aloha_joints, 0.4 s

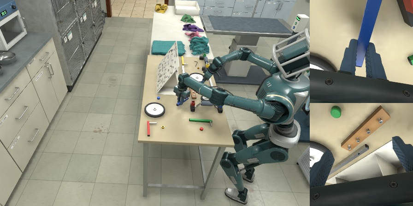R joints 94 15 -86 88 -106 88 -107, 535 -14 953, 35 0 -94, 2 100 0, 95. L joints 100 26 -114 59 -72 79 -74, 600 219 885, 0 0 -100, -97 24 0, 15. Torso joints 327. Base. Camera 171 1317 1882, 38 -65 -66, -85 -53 4
[1.750, 0.453, -1.981, 1.036, -1.262, 1.377, -1.296, 0.14, 1.634, 0.270, -1.510, 1.531, -1.853, 1.544, -1.864, 0.87, 0.327, 0.000, 0.000, 0.000]

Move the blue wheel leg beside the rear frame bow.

[1.740, 0.388, -1.951, 0.998, -1.263, 1.390, -1.476, 0.00, 1.633, 0.270, -1.510, 1.532, -1.854, 1.543, -1.864, 0.87, 0.328, 0.000, 0.000, 0.000]
